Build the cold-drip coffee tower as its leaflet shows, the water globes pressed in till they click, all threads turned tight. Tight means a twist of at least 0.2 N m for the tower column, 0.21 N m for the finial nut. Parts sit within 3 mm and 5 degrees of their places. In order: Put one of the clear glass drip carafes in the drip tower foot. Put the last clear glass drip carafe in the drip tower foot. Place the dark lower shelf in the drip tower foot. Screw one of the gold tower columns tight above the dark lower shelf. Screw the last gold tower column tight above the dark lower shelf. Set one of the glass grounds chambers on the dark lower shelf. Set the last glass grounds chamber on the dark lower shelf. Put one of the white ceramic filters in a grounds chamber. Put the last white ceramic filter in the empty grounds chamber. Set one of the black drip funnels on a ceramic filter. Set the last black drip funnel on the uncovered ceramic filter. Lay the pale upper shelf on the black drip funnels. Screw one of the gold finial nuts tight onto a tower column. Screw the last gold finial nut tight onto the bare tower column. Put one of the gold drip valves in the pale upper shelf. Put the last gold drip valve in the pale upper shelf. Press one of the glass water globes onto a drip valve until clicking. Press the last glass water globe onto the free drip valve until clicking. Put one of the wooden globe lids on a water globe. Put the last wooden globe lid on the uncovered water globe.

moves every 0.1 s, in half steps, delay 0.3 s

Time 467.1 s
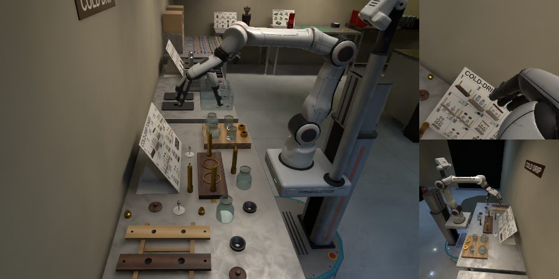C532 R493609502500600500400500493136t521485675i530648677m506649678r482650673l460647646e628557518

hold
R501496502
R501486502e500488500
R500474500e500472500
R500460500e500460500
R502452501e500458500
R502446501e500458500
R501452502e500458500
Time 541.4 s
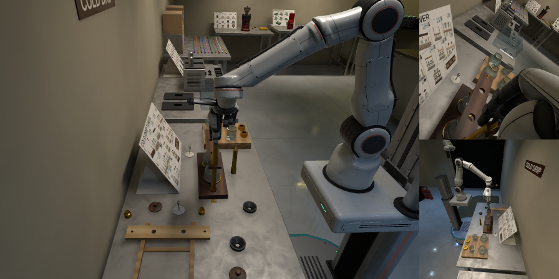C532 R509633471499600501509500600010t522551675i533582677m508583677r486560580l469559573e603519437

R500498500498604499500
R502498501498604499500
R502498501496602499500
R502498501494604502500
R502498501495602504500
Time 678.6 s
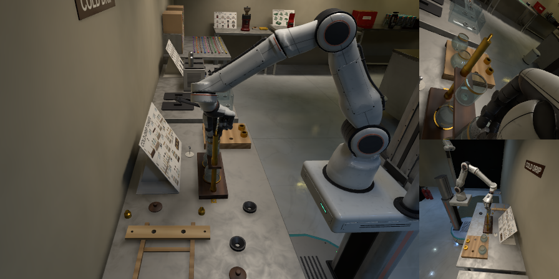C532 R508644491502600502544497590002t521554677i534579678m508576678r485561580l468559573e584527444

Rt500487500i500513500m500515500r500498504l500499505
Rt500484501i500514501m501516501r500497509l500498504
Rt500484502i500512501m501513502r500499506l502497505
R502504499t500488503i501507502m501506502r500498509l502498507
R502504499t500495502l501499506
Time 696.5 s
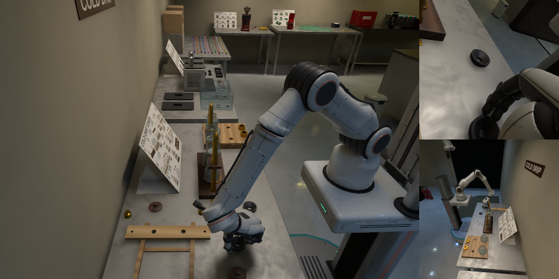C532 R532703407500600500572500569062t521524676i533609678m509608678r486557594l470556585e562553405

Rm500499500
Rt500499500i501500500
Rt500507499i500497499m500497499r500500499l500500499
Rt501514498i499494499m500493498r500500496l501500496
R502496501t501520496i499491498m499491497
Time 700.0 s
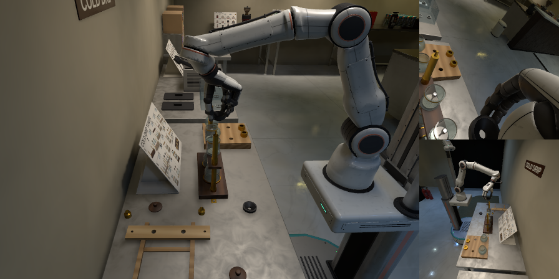C532 R511611482500600499572500569051t521529676i534601678m509601678r486561579l469560572e591523441

R495558526
R497568519
R499578513
R500578506
R501568504
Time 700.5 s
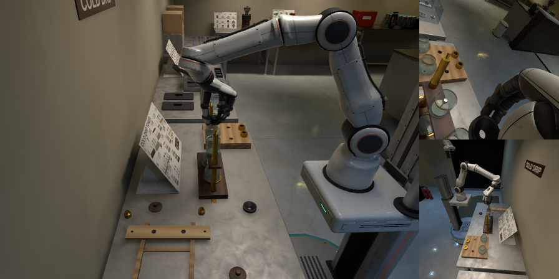C532 R509623491501600499572500569051t521529676i534601678m509601678r486561579l469560572e585526445

R502550501
R504526501
hold
hold
hold
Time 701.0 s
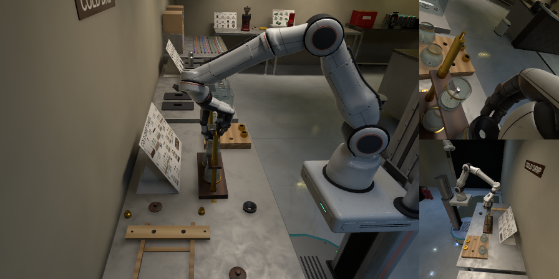C532 R508641492501600500572500569051t521529676i534601678m509601678r486561579l469560572e579531447

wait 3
R503498497
hold
R502498499
hold
hold
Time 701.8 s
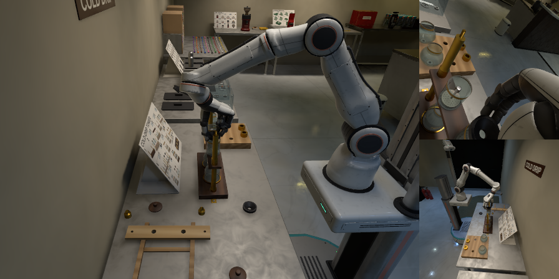C532 R508641492500600500572500569051t521529676i534601678m509601678r486561579l469560572e579531447

R502502499
R504506499
R504508501
R502508501
R502510499
R502512499
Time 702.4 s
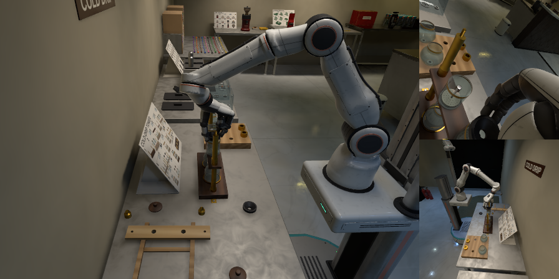C532 R508641492500600500572500569051t521529676i534601678m509601678r486561579l469560572e578531447

hold
hold
hold
Rt500514498i499493499m500494498
Rt500505499i500498499m500498499
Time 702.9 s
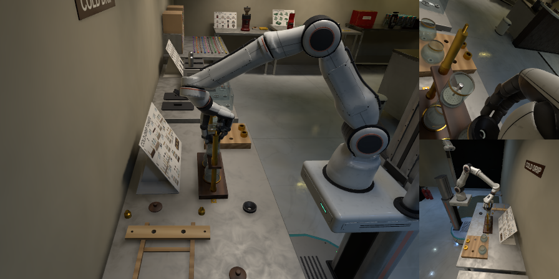C532 R508644492500600500572500569051t521529676i534601678m509601678r486561579l469560572e577532447

Rt500499500i500501500m500501500
Rt500499500i500501500m500501500
Rt500498500i500502500m500502500
Rt500498500i500502500m500502500
Rt500495500i500507500m500507500r500499502l500499502
Rt500496500i500505500
Rt500499500r500497508l501497507
Rm500501500r500498505l502496506
R502496499t500499500i500503500m500502500r500496506l501498508
R502484499t500496500i500505500m500504500r500499507l501499505
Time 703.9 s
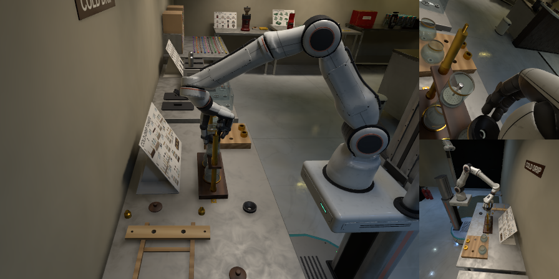C532 R508644492500600500572500569065t521522677i534609678m509609678r486560581l468559574e577532447

R504470499m500504500l500501504
R508456500r500501505l501500503
R519454501
R534466503
R551484503
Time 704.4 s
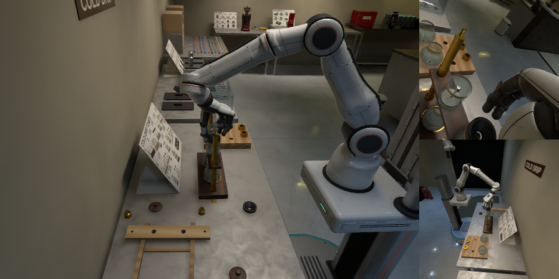C532 R509640492500600500572500569072t521520677i534613678m509613678r486557592l470556583e579531447

R568506504
R582522504
R588534503
R587540499
R577544493
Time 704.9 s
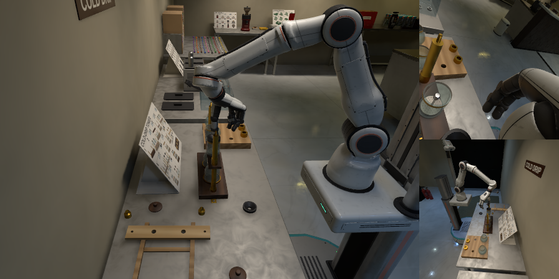C532 R521636493500600499572501570073t521519677i534613678m509613678r486557594l470556585e589525446

R567542488
R556542478
R547544468
R538544458
R530544450
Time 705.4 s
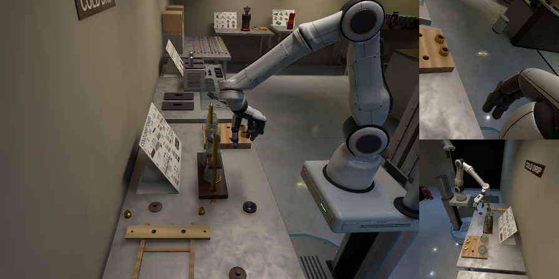C532 R542648492499600500572501570073t521519677i534613678m509613678r486557594l470556585e600520444

R521544442
R510544433
R502546425
R498552419
R496556424
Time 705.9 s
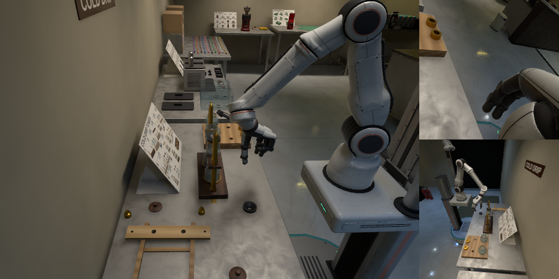C532 R550660479500600501572500569073t521519677i534613678m509613678r486557594l470556585e599520441

R496560433
R497564445
R498568455
R497572468
R498572478
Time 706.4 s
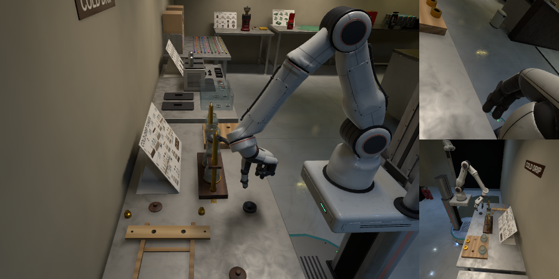C532 R550675459500600501572499569073t521519677i534613678m509613678r486557594l470556585e587525435

R499564488
R500550494
R499526498
hold
R501498502
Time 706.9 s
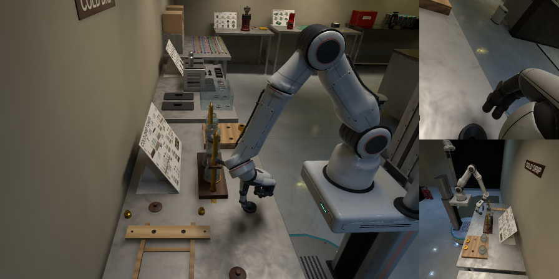C532 R549694452500600501572499569073t521519677i534613678m509613678r486557594l470556585e572535430

hold
hold
hold
R502514501
R502528501
R502532501
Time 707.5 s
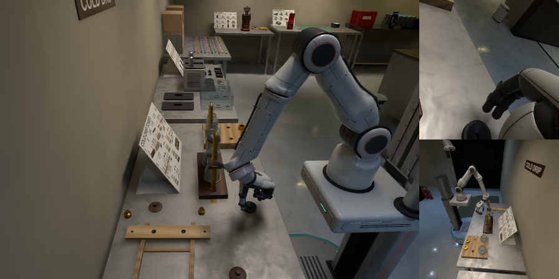C532 R549696452500600500572500569073t521519677i534613678m509613678r486557594l470556585e569537430

R501526502
R500516500
R500508500
hold
hold
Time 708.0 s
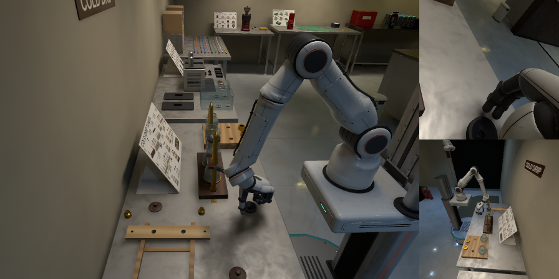C532 R549702452500600500572500569073t521519677i534613678m509613678r486557594l470556585e565542429

Rt500504500i500497500m500497500
Rt500506500i500495500m500495500
hold
Rt500504500i500495500m500495500
Rt500504500i500495500m500495500
Ri500495500m500495500
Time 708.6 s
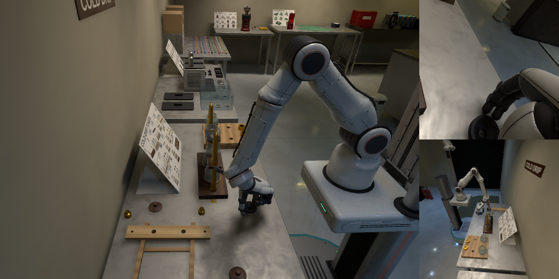C532 R549703452500600500572500569065t521523677i534610678m509610678r486557594l470556585e564542429

Rt500504500i500495500m500495500
Rt500504500i500495500m500495500
Rt500504500i500495500m500495500
Rt500501500i499500500m500499500
Rt500508499i499497499m500498499r500500498l500500498
Rt501516497i499494499m500495498r500500496l500500496
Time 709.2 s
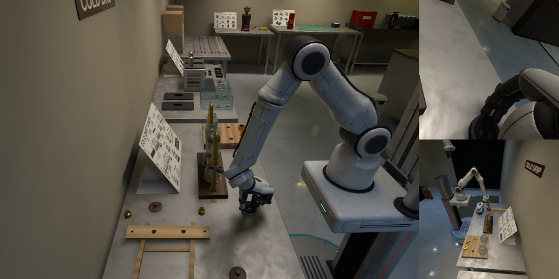C532 R549703452500600500572500569053t521528677i534603678m509602678r486557594l470556585e564542429

Rt501520496i499491498m500492497r500500496l501500496
R502486501r500500496l501501496
R502466501t501519496i499490498m500490497r500500496l501501496
R501440502500502500500r500500496
R501422504500504500500r500501496l500501497
R500410508500506500500r499501496l500501497
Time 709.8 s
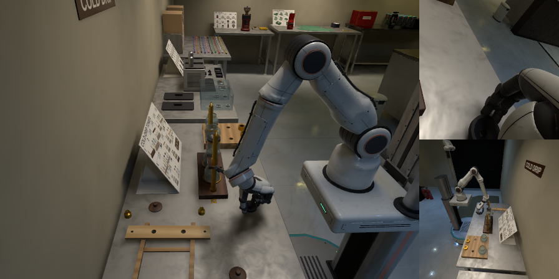C532 R549701452500600500572500569050t521530676i534602678m509601677r486557589l470556580e565542429

R499404513500510500500
R498406517500512500500r499501496l500501497
R498412521501512498500
R495418528501512498500
R493426533502512499500r500502498l500501498
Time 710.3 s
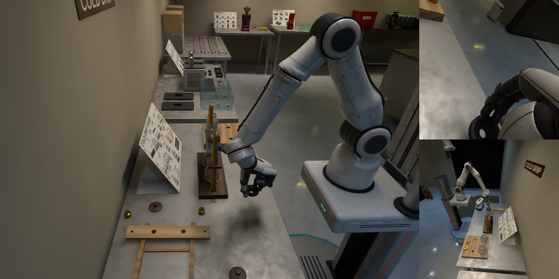C532 R549679454499600499576501565050t521530676i534602678m509601677r486558583l469558575e581529433

R493432541502512499500
R492440548501512498500
R490448555500512500500
R487456560502512499500
R483460573502512499500
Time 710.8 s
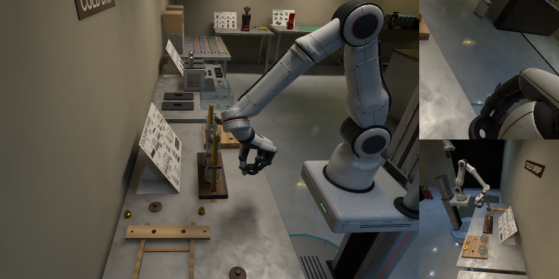C532 R547658463500600500583501557050t521530676i534602678m509601677r486560579l469559572e595521437

R478462585502514499500
R471464591502514499500
R462464587502514499500
R455464583502514499500
R447462579502514499500
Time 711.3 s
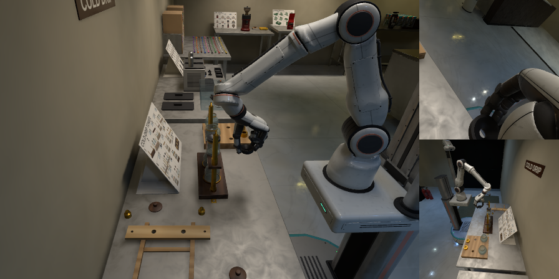C532 R542647481499600499589501546050t521530676i534602678m509601677r486560579l469559572e597521443

R438462575502516499500
R432464569502514501500
R428468563502512501500
R429472557502512501500
R435486549502510501500
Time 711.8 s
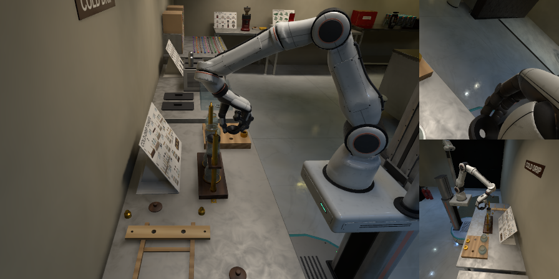C532 R527636503501600499594500533050t521530676i534602678m509601677r486560579l469559572e586527453

R445498542502506501500
R457516533
R468528526503502503500
R481538514
R493538504501500502500
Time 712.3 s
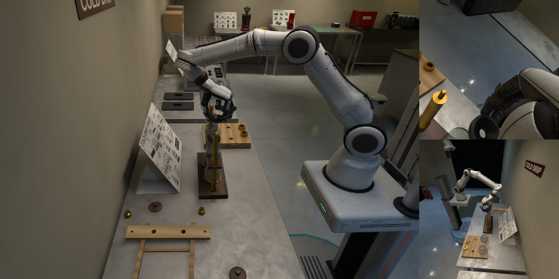C532 R510632517501600499597499525050t521530676i534602678m509601677r486560579l469559572e571541462

R498524501
hold
hold
R503498497501500502500
hold
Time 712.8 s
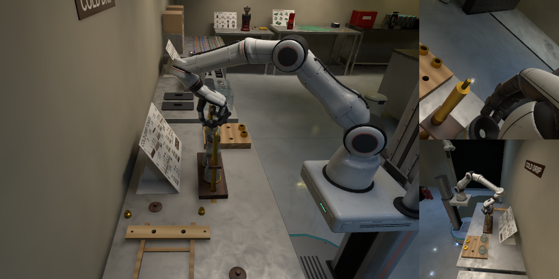C532 R506641519501600500597499524050t521530676i534602678m509601677r486560579l469559572e565548465

R502498499
hold
R502502499
R501506498
R501508498
R501510498
